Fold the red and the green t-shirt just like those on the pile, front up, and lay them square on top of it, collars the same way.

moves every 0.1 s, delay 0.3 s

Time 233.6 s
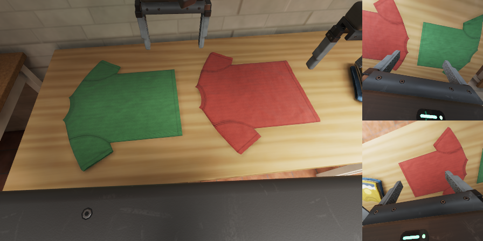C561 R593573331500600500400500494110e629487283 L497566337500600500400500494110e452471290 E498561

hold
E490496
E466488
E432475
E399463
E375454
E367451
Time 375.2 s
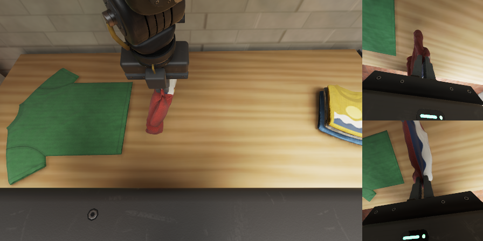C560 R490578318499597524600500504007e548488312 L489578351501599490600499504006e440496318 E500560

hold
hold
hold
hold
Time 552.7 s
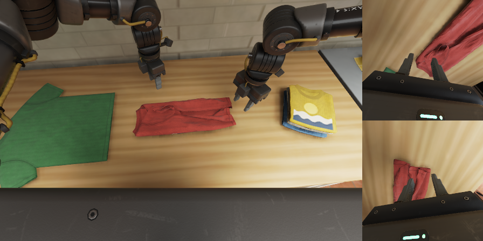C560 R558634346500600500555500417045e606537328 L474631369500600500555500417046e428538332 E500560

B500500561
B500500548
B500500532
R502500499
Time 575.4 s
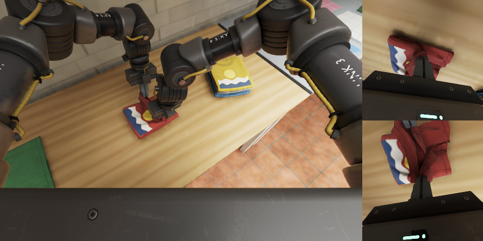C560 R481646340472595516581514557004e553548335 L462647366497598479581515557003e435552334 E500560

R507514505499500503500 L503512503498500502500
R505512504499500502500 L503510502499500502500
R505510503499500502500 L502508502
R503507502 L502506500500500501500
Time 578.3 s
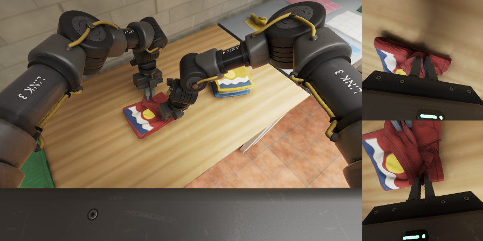C560 R486655344468594514580519556017e560556336 L465655368494597476580519556016e448560333 E500560

R502501504501500499500 L504501501501500498503
R503500504501501498500 L505501502501500498500
R504500504502500498500 L505501502501500498500
R505500504502500498500e496495500 L506501503502500498500
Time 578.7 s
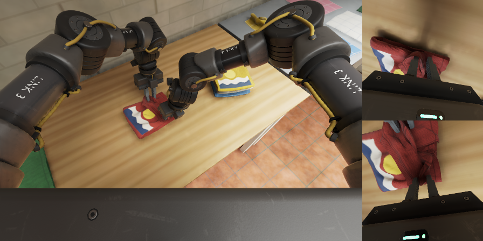C560 R487656345470594515581517556022e560556336 L467656368496597478581516557024e447560333 E500560

R506501505502500497503 L507501504502500498500
R507501506 L509501505502500497500
R508501507502500497500 L511501505502500497500
R509501508502500497500 L512501505502500497500
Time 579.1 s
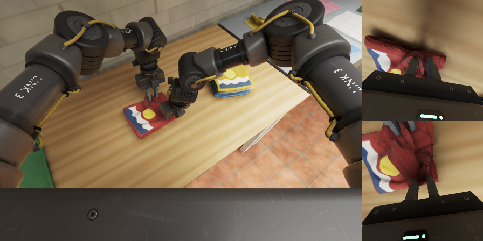C560 R489656347473595517582513557022e558554336 L469656370498598480581513557024e447561333 E500560

R509501507502500497500 L512501506502500497500
R510501507502500497500 L511501506502500497500
R509501507502500497500 L511501506502500497500
R509501507 L512501507
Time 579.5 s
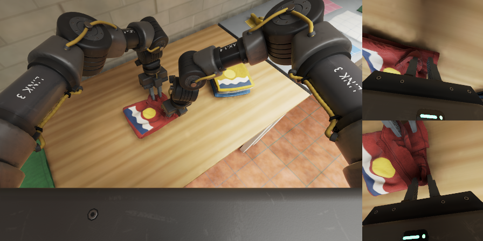C560 R492656350477595520582508557025e558554336 L473656372502598482582508557024e448561332 E500560

R510501507501500498500 L511501508501500498500
R511501507 L512501508501500498500
R510501507501500498500 L512502508502500498500
R509501506 L512502507
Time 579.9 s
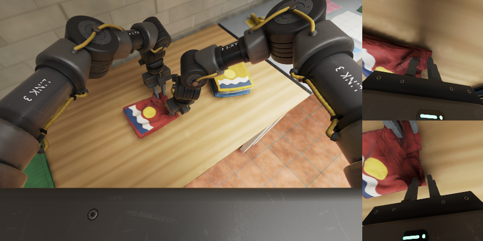C560 R496657353480596521582504557025e560553336 L478657375506599484582505557024e454563331 E500560

R509501506501500498500 L511501507501500499500
R509501505 L510500507501500498500
R508501505502500499503 L509500506501500498503
R507498503501500499500 L506498505501500499500
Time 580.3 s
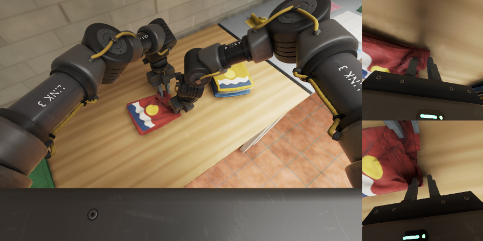C560 R500657356482596523582502557025e561553336 L482658378507599486582502557024e461566329 E500560

R505495502501500499506 L504495504501500500506
R504490502 L502490505
R504488501500500500503 L503487504500500500503
R504485501 L503484504e499487502
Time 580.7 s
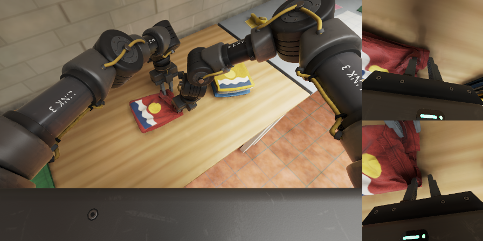C560 R502656357483596524582500557031e563552336 L485657380509599487582500557030e464567328 E500560

R503485500500500500503 L502484503500500500503e495484504
R502485499 L499485502e494485505
R500486498499500501500 L498486501499500500503e497488503
R498488496 L496487500499500501500e497489501
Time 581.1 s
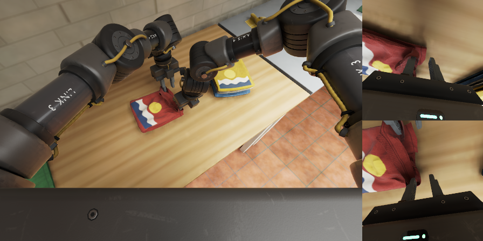C560 R504651358483596524582500557037e565547336 L486651381509599487582500557036e464562329 E500560

R496489495499500502505 L494488498499500502500
R493489494499500502500 L491489495499500502500
R491489492499500502500 L488489495499500502504
R490490492499500501500 L489491494
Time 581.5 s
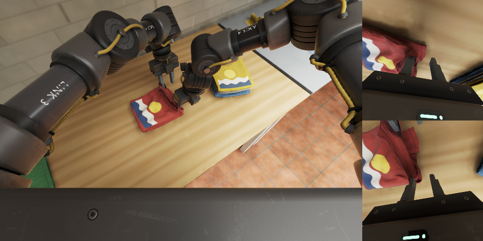C560 R503646356482596523582502557042e566544336 L485646381508599486582502557039e462558330 E500560

R490492492499500501500 L489492495499500501500
R493494495499500501500 L492494496499500501500
R495496496499500501503 L496496497
L498498498
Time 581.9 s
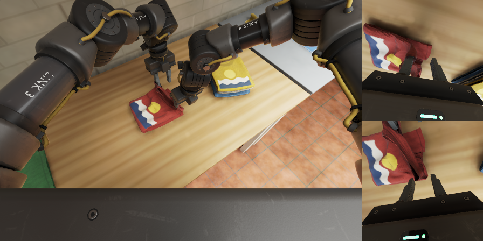C560 R500642353480596522582504557042e565542336 L480642379506599485582504557043e456552332 E500560

hold
hold
hold
hold
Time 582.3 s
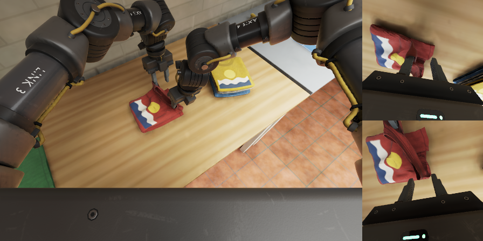C560 R498641352479596521582505557045e565541336 L479641379505599485582505557043e454551332 E500560

hold
hold
hold
R500500500
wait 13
R498500500
R496500500501500500497 L500500500
R493501500 L501501501
R490501501502500500500 L501502501
R486503501502500500496e483499499 L501502501500500499500
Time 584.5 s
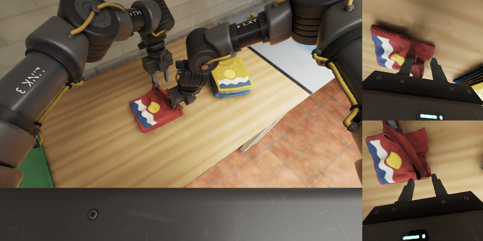C560 R498641352479596521582505557045e564541336 L479641379505599485582505557043e454551332 E500560

R483504501503500500496e479502499 L501502502
R482505501503500500500 L501502502
R482506501503500500497 L501502502500500499500
R484508501503500500500 L502502502500500498500
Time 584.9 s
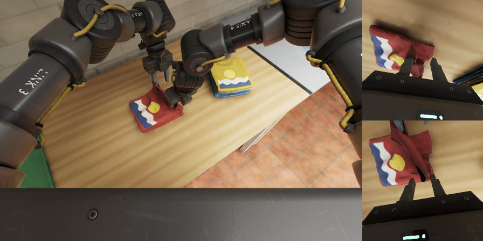C560 R494642353479595523582504557038e558542335 L479642379506599485582504557043e455552332 E500560

R485508501503500500500 L502503503
R485508500503500500500 L501503503500500499500
R486509500503500500500 L502502502500500499500
R488511500502500501500 L501501502500500499500
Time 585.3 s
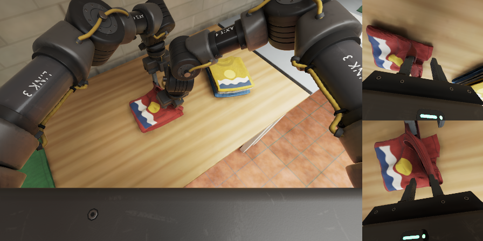C560 R487645353479594527582501557035e551545335 L480643380508598484582503557043e457554332 E500560

R489513500502500501496 L501502502500500499500
R489514500502500501500 L502503502500500499500
R489515499502500501500 L502503503500500499500
R492513500502500501500 L501502502500500499500
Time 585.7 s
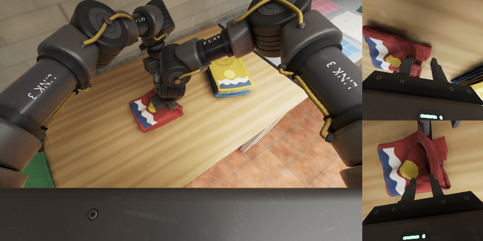C560 R482649353479593530582500557035e547549334 L480644381509598484582502557043e458556331 E500560

R494512499501500501500e499515499 L501501501500500499500
R496508501501500501500e501515499 L500500501500500499500
R498505500e504512500 L500500501
R499502500
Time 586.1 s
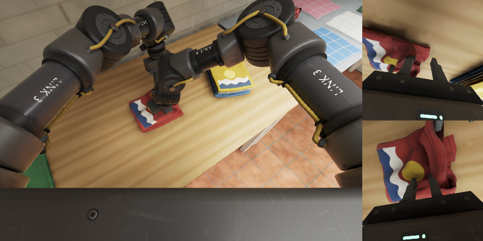C560 R478655353478592533582500557031e544555333 L481645382510598484582501557043e459557331 E500560

hold
hold
L500500500
hold
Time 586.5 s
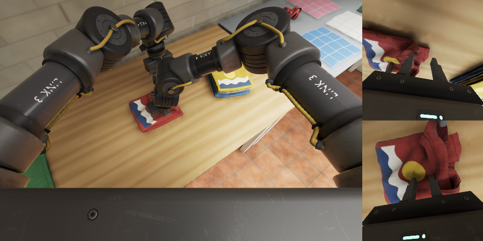C560 R477656353477592533582500557031e544558333 L481645382511598484582500557043e459557331 E500560

hold
R500501500
R500502500
hold
R500502500
hold
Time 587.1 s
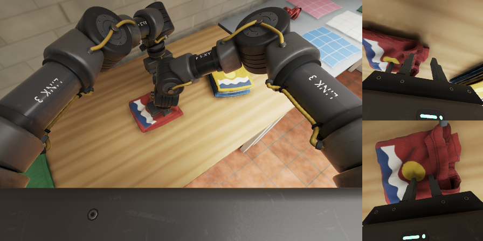C560 R477656353477592533582500557031e544558333 L481645382511598484582500557043e459557331 E500560

hold
hold
hold
R500502500
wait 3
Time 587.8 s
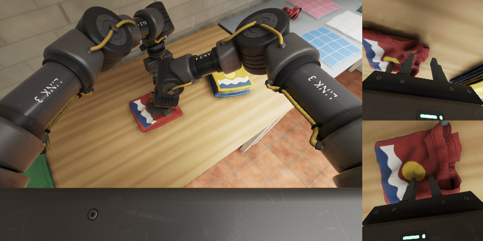C560 R477657353477591533582500557031e544558333 L481645382511598484582500557043e459557331 E500560

L499499501
R500500500 L498498502
R500499500 L495496503
R501498501 L493494503501500501500
R501497502 L491493504
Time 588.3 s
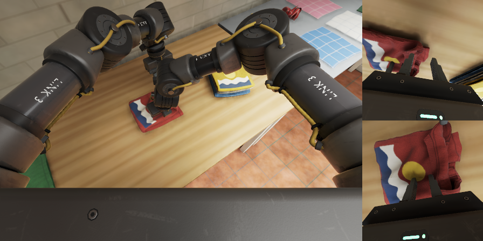C560 R477657353477591533582500557031e544559333 L481644383511598484582500557043e459557331 E500560

R502497502500500500497 L491492504501500501500
R503499503 L491492504
R505500505500500500495 L492492504501500501500
R507500507499500500490 L493493504
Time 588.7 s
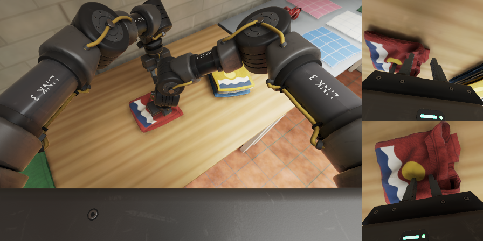C560 R477656354477592533582500557031e545558333 L477642384510598485582500557043e458555332 E500560

R508500508 L493493504502500501500
R509500509499500499509 L493493503
R510500509499500499507 L493492502502500501500
R511499510 L493492502
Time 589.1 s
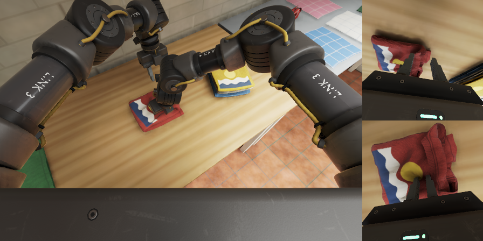C560 R480656356477592532582500557018e547557334 L474639386509599487582500557043e456553332 E500560

R512500510499500499496 L494491502501500501500
R512500510 L495493502501500501500
R511500509 L496493502502500501500
R511500508499500499500 L496495502502500501500
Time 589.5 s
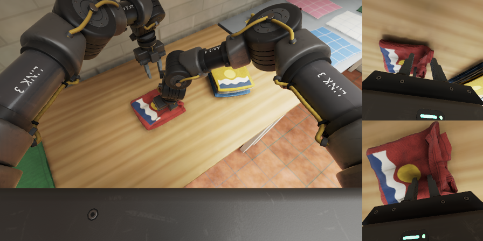C560 R484656360478592531582500557023e550557334 L472636387508599489582500557043e453549333 E500560

R512500508499500499497 L496496502
R512500508499500499500
R513500508498500499500
R511500507
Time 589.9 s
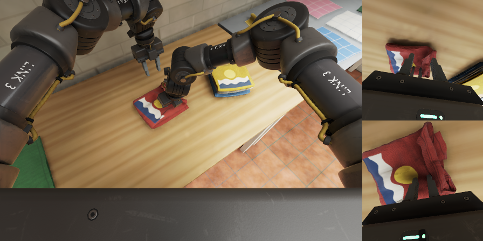C560 R488656364479593530582500557020e553556335 L470634387506599491582500557043e450547333 E500560

R511499506499501499504
R510496504499500499500
R510491502499500499507 L499500500
R510485499498500499500
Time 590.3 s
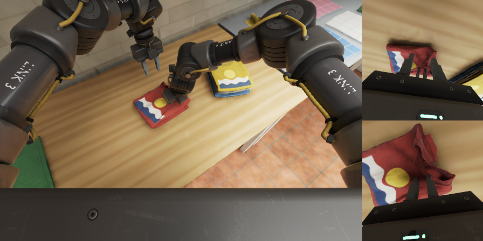C560 R493656366480594528582500557020e556556335 L470633387506599491582500557043e450547333 E500560

R511481496498500499504
R510479494 L500500500
R508481492499500499504
R506483491498500500500
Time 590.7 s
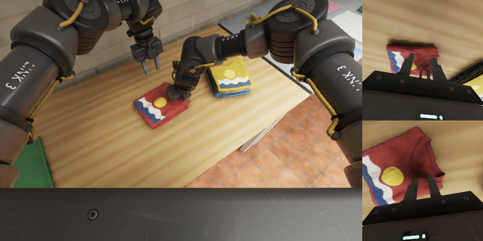C560 R497650367482595526582500557031e560551336 L470634388506599491582500557043e450547333 E500560

R505486489498500501505
R504488488498500502500e509488500
R503489486498500502503
R502489485498500501500
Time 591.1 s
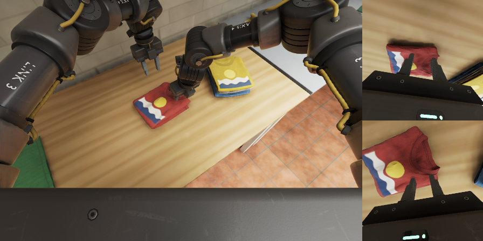C560 R500644363482595525582501557040e565546336 L470634388507599491582500557043e451547333 E500560

R501491485498500501500 L500500500
R500494489
R500497493
R500498497499500500500
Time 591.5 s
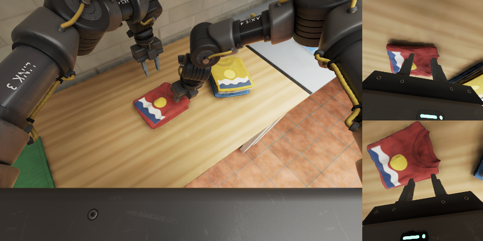C560 R501640358480595522582504557043e568542336 L470634388506599491582500557043e451547333 E500560

hold
hold
hold
R499500499 L499499499
